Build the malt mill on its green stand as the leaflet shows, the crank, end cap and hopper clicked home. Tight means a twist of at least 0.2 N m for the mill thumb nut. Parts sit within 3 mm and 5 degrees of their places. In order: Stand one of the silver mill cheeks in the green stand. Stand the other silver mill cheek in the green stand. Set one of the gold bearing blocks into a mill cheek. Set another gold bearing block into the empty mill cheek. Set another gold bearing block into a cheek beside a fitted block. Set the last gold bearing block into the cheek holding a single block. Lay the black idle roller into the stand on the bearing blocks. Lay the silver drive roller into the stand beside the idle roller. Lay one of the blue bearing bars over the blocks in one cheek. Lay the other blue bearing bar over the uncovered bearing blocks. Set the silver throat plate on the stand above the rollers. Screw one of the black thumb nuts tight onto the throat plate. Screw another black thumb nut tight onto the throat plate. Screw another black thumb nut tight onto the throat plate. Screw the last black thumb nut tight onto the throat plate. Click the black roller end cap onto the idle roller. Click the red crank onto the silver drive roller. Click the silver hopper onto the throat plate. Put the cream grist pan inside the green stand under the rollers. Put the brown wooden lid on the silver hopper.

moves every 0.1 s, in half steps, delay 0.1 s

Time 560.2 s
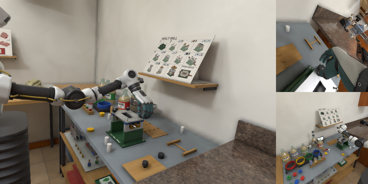C513 R515579471499600500585500448035t514518625i521568625m504569625r487564622l472566609e426554447

R516496469500478498500t500510498
R498496464500478498500t497510498
R480496467500478500500t492509499
R465496480500476500500t490504500
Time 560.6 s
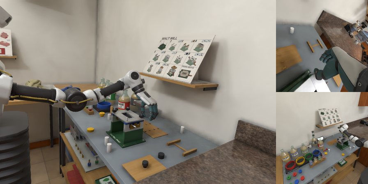C513 R519579466500600500592500461027t525528622i521569625m504570625r487571622l472572609e428560443

R456500500500476500500t489497501
R463500524500476500500t492493502
R476500539498478500500t495490502
R494498542500476500500t499491502
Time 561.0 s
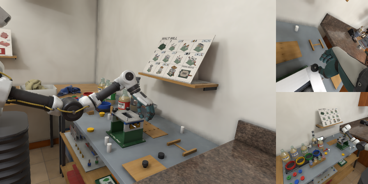C513 R513579466500600500597500474025t509530623i521569625m504570625r487571622l472572609e424567443

R508498540500478500500t504493502
R522498529500478500500t508497501
R531496518500478500500t511502501
R534496498502478498500t510507500
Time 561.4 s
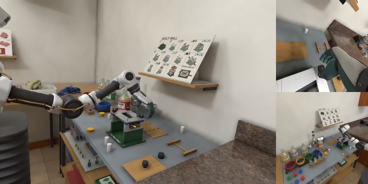C513 R514579472499600499599500487039t507516625i521569625m504570625r487571622l472572609e425564444

R529496478502478498500t506511499
R512496467502478498500t501513499
R494496462500478498500t496511499
R478494467500478498500t490509499
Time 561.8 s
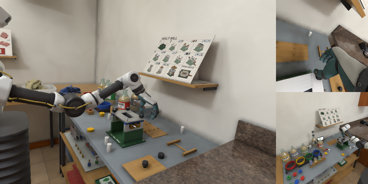C513 R519579471500600501600500503032t528523624i521569625m504570625r487571622l472572609e428565440

R467494476498478498500t487502500
R460500496498478500500t485492502
R461502520498476500500t489485503
R472502540500476502500t493481504
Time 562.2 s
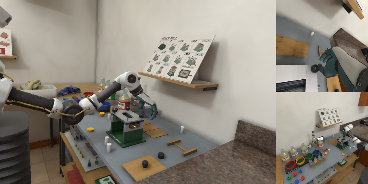C513 R516579466501600500599499514014t516540621i521569625m504570625r487571622l472572609e427570437

R487500547500476502500t500482503
R506498544500478500500t506488502
R522496533500478498500t509496501
R531496512502478498500t510503500
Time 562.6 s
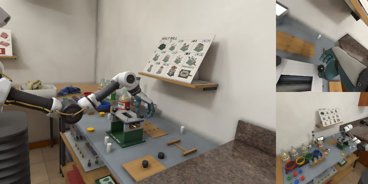C513 R514579474500600499595501530042t507512625i521569625m504570625r487571622l472572609e427567440

R534496494502478498500t508510500
R525496477502480498500t503515499
R510496465500478498500t496518499
R494496460500478498500t491517498
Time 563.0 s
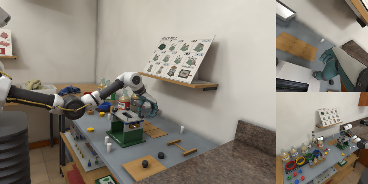C513 R518579475500600500590500543040t528515625i521569625m504570625r487571622l472572609e430564436

R480496463500478498500t486512499
R472496471500478498500t480506500
R467496486498476498500t480497501
R472496502498476498500t477489503
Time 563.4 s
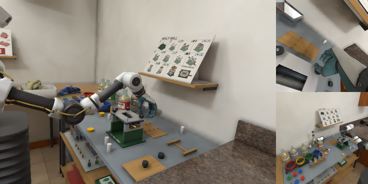C513 R514579472500600501584499554015t531540620i521569625m504570625r487571622l472572609e429570433

R481496515498476500500t476484503
R497498522498478500500t476483502
R513498525498478500500t479485500
R527500517500478498500t482488499
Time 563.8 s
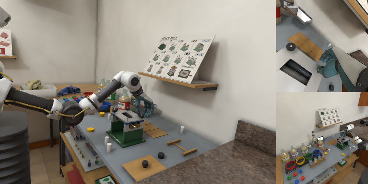C513 R511579476500600500576500565025t516530623i521569625m504570625r487571622l472572609e429569434

R536500502500478498500
R535500480500478498500
R530500460500478496500t484504498
R517500451500476496500t479508498
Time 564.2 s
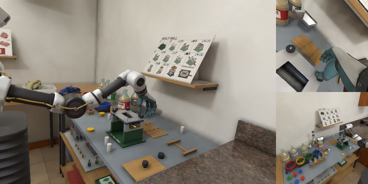C513 R515579479498600500566501575041t522513625i521569625m504570625r487571622l472572609e433560434

R503500448500476496500t475509498
R489502455500474496500t473506498
R482502463498476496500t471502497
R484502473498480496500t469497497
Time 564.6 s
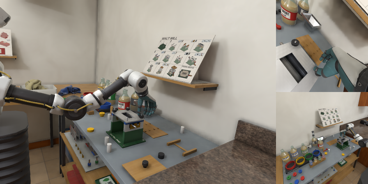C513 R512579475499600501555500584025t527529624i521569625m504570625r487571622l472572609e434564430

Rt468494497
Rt473500496
Rt500501500
Rt515500503
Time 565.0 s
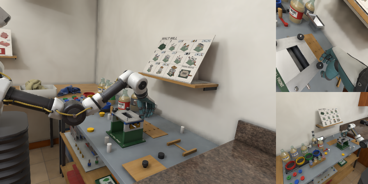C513 R512580470500600500550500587031t494524621i521569625m504570625r487571622l472572609e434565428

Rt518500503
Rt514500502
Rt509501500
Rt508502500
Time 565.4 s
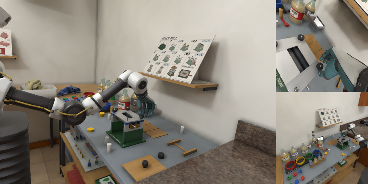C513 R511579471501600500549500587033t510522624i521569625m504570625r487571622l472572609e434566428

Rt507503500
R491496513
R483496523t503504500
R488496533t501505499
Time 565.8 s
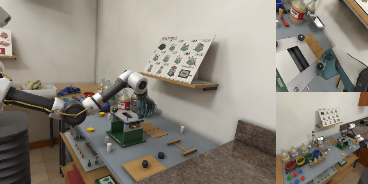C513 R511579472500600500549500587034t517521625i521569625m504570625r487571622l472572609e433566428

R500496538t501506499
R518496531t500507499
R533496516t498508499
R536496494t496507499
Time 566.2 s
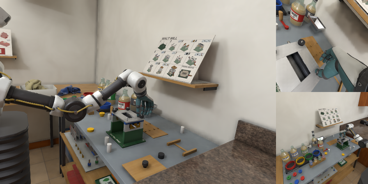C513 R511579478500600500549500587033t520522625i521569625m504570625r487571622l472572609e433562432

R530496470t494503499
R512498459t493499500
R492498456t493494501
R472500467t495490502
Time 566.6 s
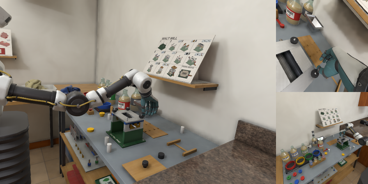C513 R517579475501600500549500587020t516535622i521569625m504570625r487571622l472572609e436559430

R459500484t498487503
R458500504t501487503
R463498524t505490502
R480498535t507495501
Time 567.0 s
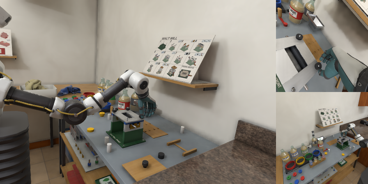C513 R511579472501600500549500587034t508521624i521569625m504570625r487571622l472572609e433566429

R498498540t508500500
R518498531t507505500
R531498518t504510499
R536498496t500514499
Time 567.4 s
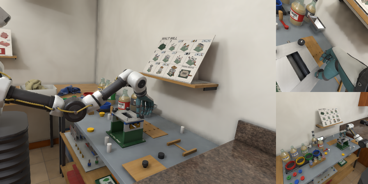C513 R512579478500600500549500587044t521511625i521569625m504570625r487571622l472572609e434560433

R533498476t495516499
R518496461t492516499
R503498454t486515499
R488498459t482512499
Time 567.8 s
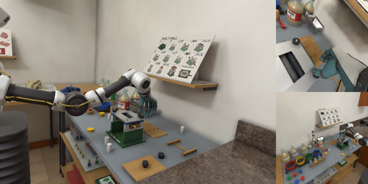C513 R515579476499600500549500587035t535520624i521569625m504570625r487571622l472572609e435558431

R474498469t478507499
R469498488t476500500
R472496508t477493501
R485496525t476489501
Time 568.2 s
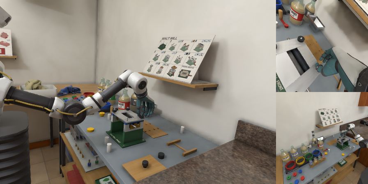C513 R510579474500600500549499587016t524538621i521569625m504570625r487571622l472572609e433567429

R504496536t478488500
R526496531t482489499
R545496516t484494499
R553496489t485501498
